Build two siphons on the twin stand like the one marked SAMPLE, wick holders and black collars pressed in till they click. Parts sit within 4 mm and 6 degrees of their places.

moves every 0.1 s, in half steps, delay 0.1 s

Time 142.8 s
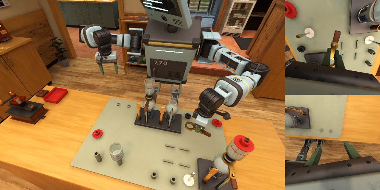C542 R446617430500600500400500491072e401582490 L563651354499600498442498418013e630596395

L473456525503536499500
L472462526500538500500e486476498
L471464528500538500500
L471468528500536500500
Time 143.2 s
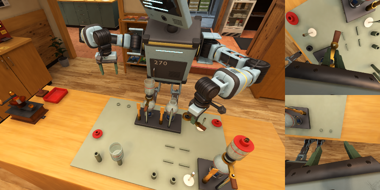C542 R446617430500600500400500491072e401582490 L557641360499600499422498438013e628591395

L470472530500538500500
L471474528500538500500
L471474528500536500500
L468474529500536500500
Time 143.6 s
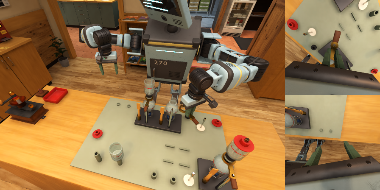C542 R446617430500600500400500491072e401582490 L551635366499600499408498462013e624588394

L468474529500538500500
L470474530503538499500
L470476530503538499500
L471478528500536500500
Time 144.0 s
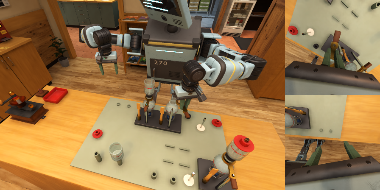C542 R446617430500600500400500491072e401582490 L545630372499600500401499486013e620586394

L470480530500536500500
L467486531500536500500
L467498531500532500500e479492499
L471512528500524500500
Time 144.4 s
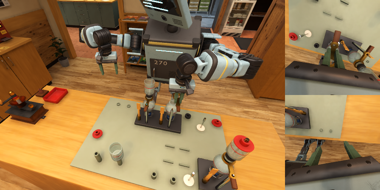C542 R446617430500600500400500491072e401582490 L539626379499600500401499513013e614584393

L482524518500512500500
L492530507
L500520500
hold
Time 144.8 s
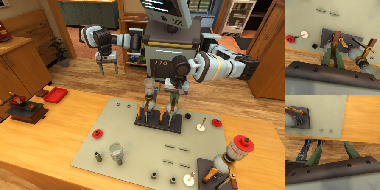C542 R446617430500600500400500491072e401582490 L534631383499600500403499524013e611585392

L500500500
hold
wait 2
L501506498500502500500
L501514498502502501500
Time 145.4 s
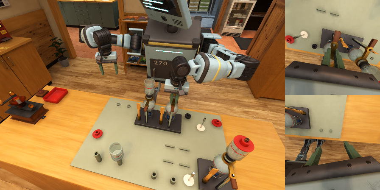C542 R446617430500600500400500491072e401582490 L534632383499600500403499524013e612586392

L501518498
L501520498
L500526500
L499534502
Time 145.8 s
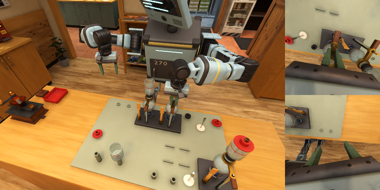C542 R446617430500600500400500491072e401582490 L535634382499600501403499525013e612588392

L500526500
L500514500
hold
hold
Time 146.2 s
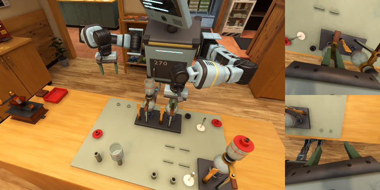C542 R446617430500600500400500491072e401582490 L534640382499600501403498525013e612590392

L500502500500500500515
hold
hold
hold
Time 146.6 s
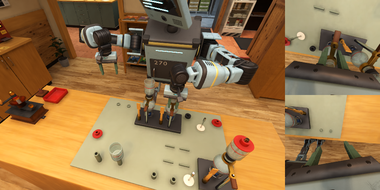C542 R446617430500600500400500491072e401582490 L534640382499600500403499525028e612591392

L500496500
L500480500
L502460501500502500500
L514442507500508500500
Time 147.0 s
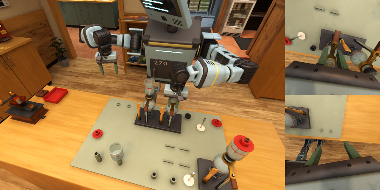C542 R446617430500600500400500491072e401582490 L535638382498600500403498525028e612590392

L529436514500516500524
L549454523500524500500
L563478530500532500500
L572500535500536500500e570502516
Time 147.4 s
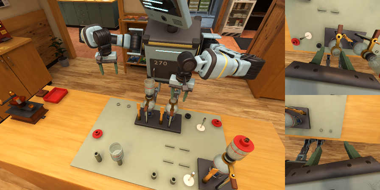C542 R446617430500600500400500491072e401582490 L542627386498600500408498538052e618585393

L570512534500538500500e571508519
L568526533500538500500e570518520
L567540532501536498500
L561560530501534498500
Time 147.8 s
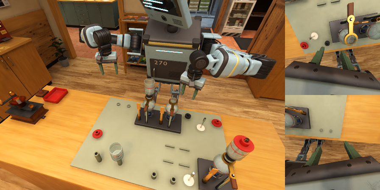C542 R446618430500600500400500491072e401582490 L557631393498600500422499562052e633587397

L553578523500532500500
L536594517500530500500
L522604510500526500500
L509606504500520500500e508546506
